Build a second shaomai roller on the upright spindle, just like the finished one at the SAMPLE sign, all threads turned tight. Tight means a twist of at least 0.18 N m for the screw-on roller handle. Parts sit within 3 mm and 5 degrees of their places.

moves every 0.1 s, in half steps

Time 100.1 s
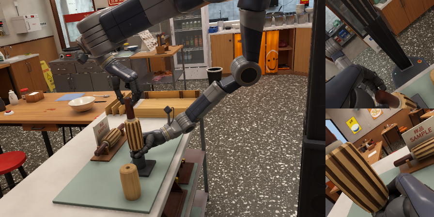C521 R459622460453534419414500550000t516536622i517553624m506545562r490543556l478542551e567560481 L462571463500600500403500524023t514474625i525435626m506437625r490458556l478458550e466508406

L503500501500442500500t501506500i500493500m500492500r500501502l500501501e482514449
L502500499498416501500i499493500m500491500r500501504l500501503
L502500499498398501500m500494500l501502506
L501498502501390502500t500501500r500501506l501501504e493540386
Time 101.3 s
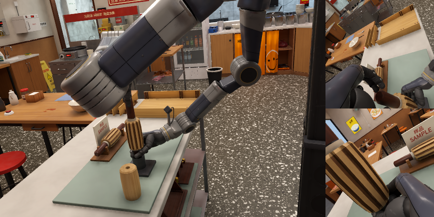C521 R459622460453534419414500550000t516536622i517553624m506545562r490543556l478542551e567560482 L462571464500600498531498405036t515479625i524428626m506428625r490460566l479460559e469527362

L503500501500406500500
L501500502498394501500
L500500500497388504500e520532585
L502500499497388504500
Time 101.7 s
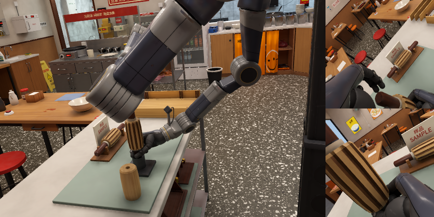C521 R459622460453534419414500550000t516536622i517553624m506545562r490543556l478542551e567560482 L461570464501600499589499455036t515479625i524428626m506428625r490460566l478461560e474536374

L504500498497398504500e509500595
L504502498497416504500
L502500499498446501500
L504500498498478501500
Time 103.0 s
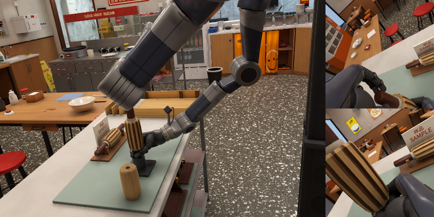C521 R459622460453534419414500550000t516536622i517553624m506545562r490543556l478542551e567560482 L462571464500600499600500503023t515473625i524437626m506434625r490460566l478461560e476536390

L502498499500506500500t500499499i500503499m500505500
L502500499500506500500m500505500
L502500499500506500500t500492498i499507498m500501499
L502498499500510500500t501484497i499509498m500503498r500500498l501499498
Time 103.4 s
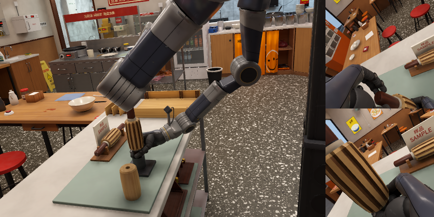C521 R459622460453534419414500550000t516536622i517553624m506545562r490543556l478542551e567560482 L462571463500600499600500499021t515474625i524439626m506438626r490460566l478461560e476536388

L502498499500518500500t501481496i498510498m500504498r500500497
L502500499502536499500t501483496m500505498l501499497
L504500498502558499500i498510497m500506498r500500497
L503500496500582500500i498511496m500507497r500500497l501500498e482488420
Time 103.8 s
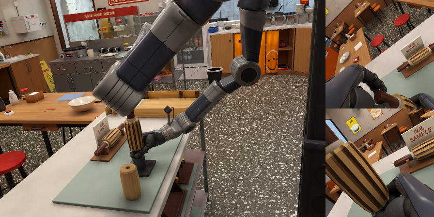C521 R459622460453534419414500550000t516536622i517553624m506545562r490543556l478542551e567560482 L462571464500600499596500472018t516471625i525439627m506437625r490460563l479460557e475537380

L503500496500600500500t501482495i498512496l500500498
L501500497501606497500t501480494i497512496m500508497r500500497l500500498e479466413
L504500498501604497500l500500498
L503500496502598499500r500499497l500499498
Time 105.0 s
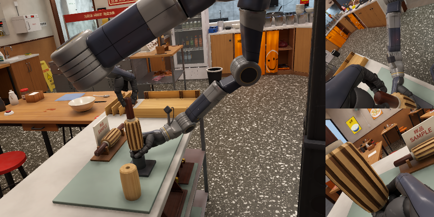C521 R459622460453535419414500550000t516536622i517553624m506545562r490543555l478542551e567560481 L462571462499600500423499436018t515471625i525440626m506438625r490457556l478458551e462517376

L503500501499610498500e500458622
L503500501498610501500
L504498500498598501500
L504498500498580501500
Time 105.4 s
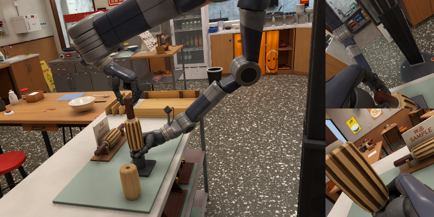C521 R459622460453534419414500550000t516536622i517553624m506545562r490543556l478542551e567560481 L462571463500600500401500510018t515471625i525440626m506438625r490457555l478458551e464509400

L504498500498552501500
L504498498498522501500
hold
hold
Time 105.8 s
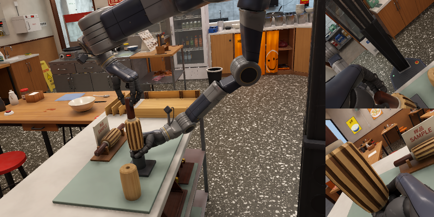C521 R459622460453534419414500550000t516536622i517553624m506545562r490543556l478542551e567560481 L462571463500600500406500533018t515471625i525440626m506438625r490457555l478458551e466507407

hold
L502498499500498500500t501491498i499505499m500504499
L502498499500494500500t500501500i500499500m500499500
L502500499501492502500t500502500i500498500m500498500
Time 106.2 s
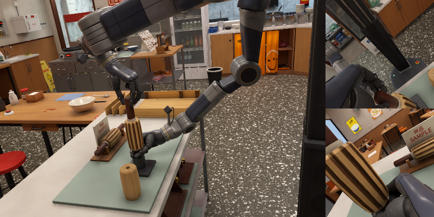C521 R459622460453534419414500550000t516536622i517553624m506545562r490543556l478542551e567560481 L462571463500600500405500532019t515472625i525439627m506437626r490457555l478458551e466508407

L504500498501490502500t500503500i500497500m500497500
L503500501500468500500t500503500i500496500m500497500e490502474
L503498501500442500500t500507499i499489499m500492499r500502502l500501502
L500498500500416500500t500505500r500501503l500501503
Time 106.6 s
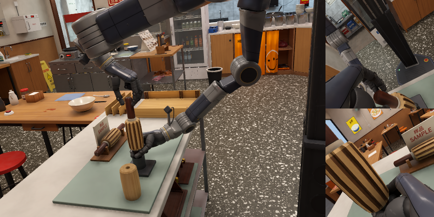C521 R460622460453534419413500550000t516536622i517553624m506545562r490543556l478542551e567560481 L462571463499600499400499507029t515477625i525433626m506432625r490457556l478458551e463509400

L500500500500398500500t500503500i499494499r500502507l501502506e484536395
L502500499500390500500l501501504
L503498501501388502500t500499500r500501503l500500502e502532386
L502496504503392501500i500501500r500500502l500500502
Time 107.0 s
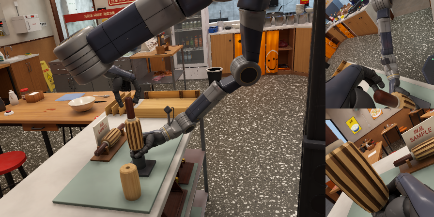C521 R459622460453534419414500550000t516536622i517553624m506545562r490543556l478542551e567560481 L462571463499600498426498432038t515480625i524427625m506427625r490459562l478460556e462517376

L502498504503400501500r500500502e511516420
L503500501501408502500e516520440
L503500501500414500500r500500502l500500501e522532458
L503498501502416499500l500500501
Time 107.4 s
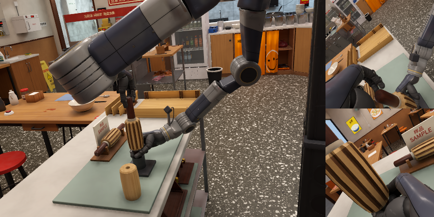C521 R459622460453534419414500550000t516536622i517553624m506545562r490543556l478542551e567560482 L462571463500600499488499401037t515479625i524428625m506427625r490459565l478460558e466522362

L503498501501414502500
L503498501499414503500r500500501
L503500501498410501500l501501501
L501500502500398500500
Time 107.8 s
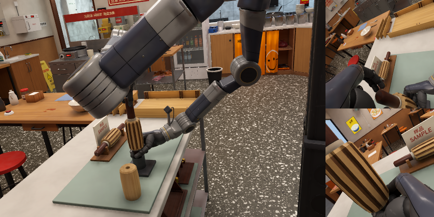C521 R459622460453534419414500550000t516536622i517553624m506545562r490543556l478542551e567560482 L462571463501600499552499414037t515479625i524428625m506427625r490459566l478461559e470530363

L501500502499390503500
L502500499497388504500e517524598
L502502499498394501500e507500599
L502500499498412501500
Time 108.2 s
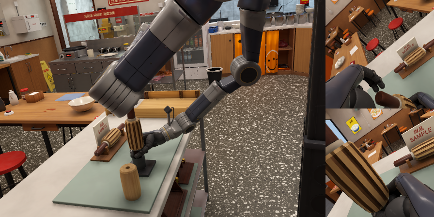C521 R459622460453534419414500550000t516536622i517553624m506545562r490543556l478542551e567560482 L461571464501600500598499479037t515479625i524428625m506427625r490460566l479461560e474535382

L504500498496440502500
L504500498496472502500
hold
L501500497
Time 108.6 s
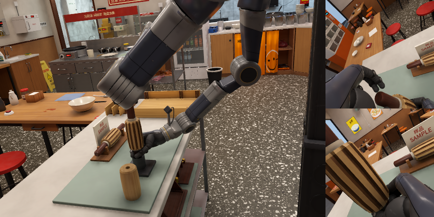C521 R459622460453534419414500550000t516536622i517553624m506545562r490543556l478542551e567560482 L461571463500600499600500507037t515479625i524428625m506427625r490460566l479461560e476535390

hold
hold
L503498501500502500500t500495500i500504500m500502501
L503498501500504500500t500493500i500505500m500504501
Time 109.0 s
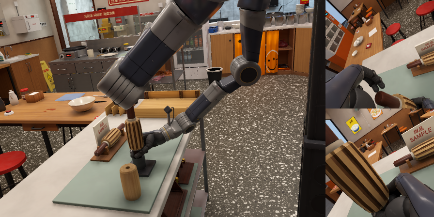C521 R459622460453534419414500550000t516536622i517553624m506545562r490543556l478542551e567560482 L462571463500600499600500506035t515478625i524429626m506427625r490460566l479461560e476535390

L502500499500506500500i500505500m500504500
L504500498t500494500i500505500m500506500
L504498498500504500500t500499500i500505500m500506500
L502498499500506500500t500500499i500506500m500505500
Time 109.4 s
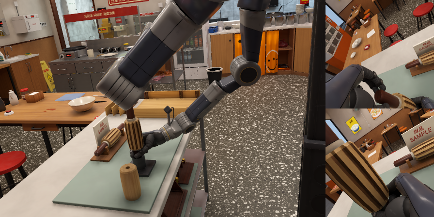C521 R459622460453534419414500550000t516536622i517553624m506545562r490543556l478542551e567560482 L462571463500600499600500502023t515472625i524435626m506434626r490460566l479461560e476536389

L502500499500506500500i500501499m500506499
L503500501500506500500m500506500
L503498501500510500500m500502500
L502498499500518500500t500492499i499505500m500501499r500500499l500500499e490494483
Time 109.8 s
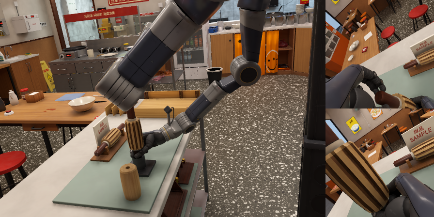C521 R459622460453534419414500550000t516536622i517553624m506545562r490543556l478542551e567560482 L462571463500600499600500497022t515475624i524436625m506439626r490460566l479461560e475536387

L502500499500536500500t501488497i499507499m500503497r500500497l500500497
L502500499500558500500t500490498i499506499m500503498l501500497
L501500497502582499500t500490497i499506498m500504498r500500497e483488417
L503498496502600499500t500488497i499507498m500505498r500500497l501499497
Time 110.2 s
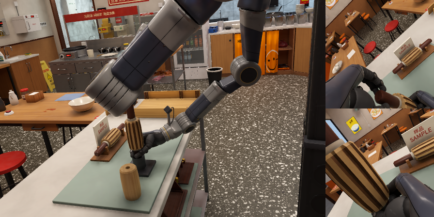C521 R459622460453534419414500550000t516536622i517553624m506545562r490543556l478542551e567560482 L462571464500600499589500455020t516472624i524437626m506438625r491460563l479461557e472534375

L503498496500604500500t500487497i499508498e480464415
L504500498500600500500t500484496i499509498m500506498r500500497l500500498
L502500499502594499500t500484495i499510497m500507497r499500497l500500498
L502500499501586497500l500500498
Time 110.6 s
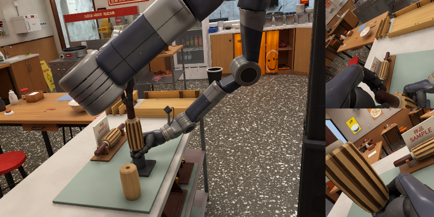C521 R459622460453535419414500550000t516536622i517553624m506545562r490543556l478542551e567560482 L462571463499600499534499406019t516471624i524437626m506438625r490460560l479461554e468525361

L501500497501582497500r500499497l500499498
L500500500500580500500
L500498500500580500500
L503498501499586498500r499499499l500499499
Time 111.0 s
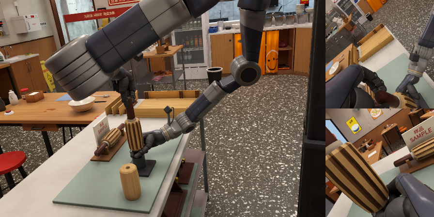C521 R459622460453535419414500550000t516536622i517553624m506545562r490544555l478542551e567560482 L462571463499600499474499403019t515472624i525438625m507438625r490459557l479460552e464519362

L503498501499596498500
L504500500500604500500e486478588
L504500500500606500500r500498499
L503498501500608500500
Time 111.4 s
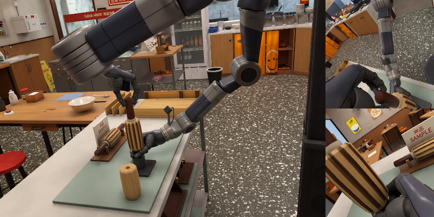C521 R459622460453535419414500550000t516536622i517553624m506545562r490544555l478542551e567560481 L462571463500600500415500448019t515472624i525438625m507439625r490458556l478459551e461515380

L502498499500610500500e510460624
L504498498500604500500
L504498498500586500500
L504498498498560501500
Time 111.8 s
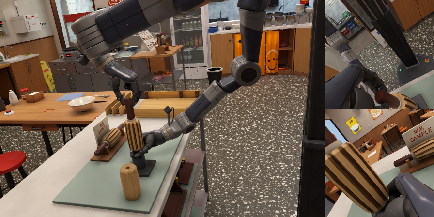C521 R459622460453535419414500550000t516536622i517553624m506545562r490544555l478542551e567560481 L462571463501600500402501521019t515472624i525438625m507439625r490457556l478459551e465508403

L502498499499530503500
hold
hold
L501498497500496500500t502486496i498509497m499505498
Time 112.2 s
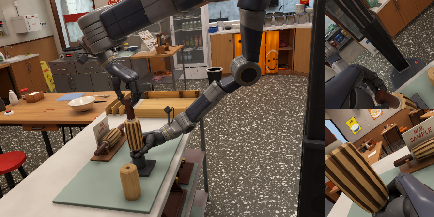C521 R459622460453535419414500550000t516536622i517553624m506545562r490544555l478542551e567560481 L462571463500600500406500533019t515472624i525438625m507439625r490457556l478459551e466507407

L502498499500494500500t501494499i499504499m500502499
L504498498500494500500t500501500i500499500m500499500
L504498498500488500500t500502500i500498500m501498500
L502498499500466500500t500503500i500497500m500497500e488504470
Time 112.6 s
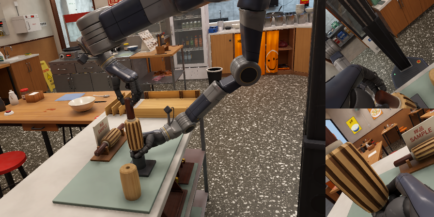C521 R459622460453535419414500550000t516536622i517553624m506545562r490544556l478542551e567560481 L462571463500600500404500527022t515474624i525436626m506437625r490457556l478459551e465508405

L502500499500442500500t500503500i500496500m500496500
L502500499500416500500t500506500i500492500m500491500r500502504l500500502e477524414
L502498499501398502500t500503500i499493500m500493500r500501503l500501503
L502498499500390500500i499496500r500502507l501502506
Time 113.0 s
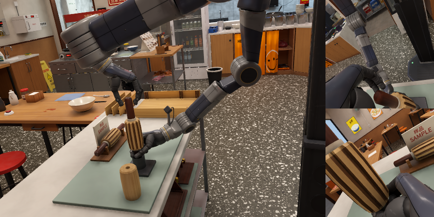C521 R459622460453534419414500550000t516536622i517553624m506545562r490544556l478542551e567560481 L462571463500600499402499479033t515478624i525430626m507430625r490458558l478459552e461512388

L500498500502388499500r500500504e502530386
L501498502503394501500r500500504l500500503
L503498501501400502500r500500502l500500502
L505498502500406500500r500500502l500500502
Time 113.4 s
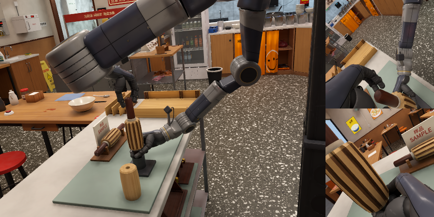C521 R459622460453534419414500550000t516536622i517553624m506545562r490544556l478542551e567560482 L462571463500600499457499410036t515478624i524428626m506428625r490459564l478460558e463517366

L505498502502412499500e524536458
L503500501502414499500r500501501e538562478
L500500500500412500500r500501501
L500500500499412503500
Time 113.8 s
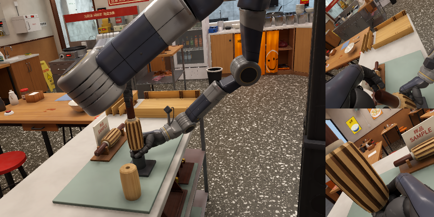C521 R459622460453534419414500550000t516536622i517553624m506545562r490544556l478542551e567560482 L462571463501600500522499402036t515478624i524428626m506428625r490459565l478461559e469527360

L503500501499408503500
L503500501498398501500
L503500501498390501500
L502500499498386501500e518522600
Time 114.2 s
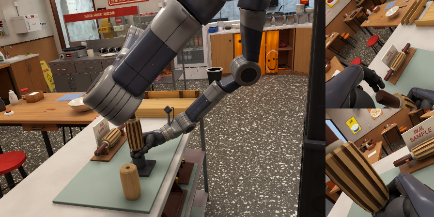C521 R459622460453534419414500550000t516536622i517553624m506545562r490544556l478542551e567560482 L462571463501600500583500444036t515478624i524428626m506428625r490459565l478461559e475537372

L502502499498396501500e506500597
L502500499496416502500
L504500498496444502500
Rt501513496 L505500497498474501500
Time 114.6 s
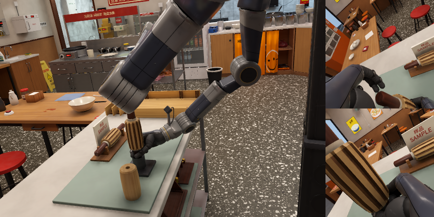C521 R459622460453534419414500550000t516536622i517553624m506545562r490543556l478542551e567560482 L461571463500600500600500504036t515478624i524428626m506428625r490459565l478461559e477537389

hold
L501500497
hold
hold
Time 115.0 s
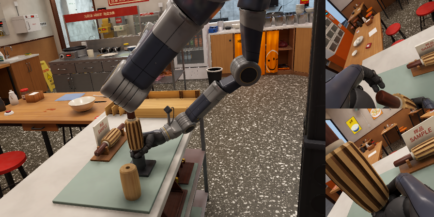C521 R459622460453534419414500550000t517536623i517553624m506545562r490543556l478542551e567560482 L462571463500600500600500507036t515478624i524428626m506428625r490459565l478461559e477537389

L503500501498502501500t500496500i500505499m500503500
L501500502498504501500t500495500i500506499m500504500
L501500502500506500500i500505500m500504500
L501500502499506498500t500496500i500503500m500504500
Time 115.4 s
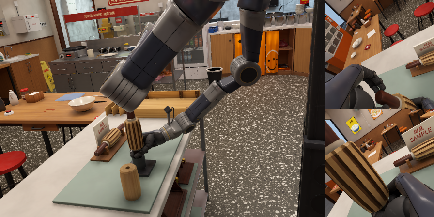C521 R459622460453534419414500550000t517536623i517553624m506545562r490543556l478542551e567560482 L461571463500600499600500503027t515474624i524433625m506432625r490459565l478461559e477537389

Lt500496500i500504500m500504500e493492499
L502498499500504500500t500496500i500504500m500504500
L502498499501506502500t500501500i500502500m500504500
L502500499500506500500i500499500m500504500
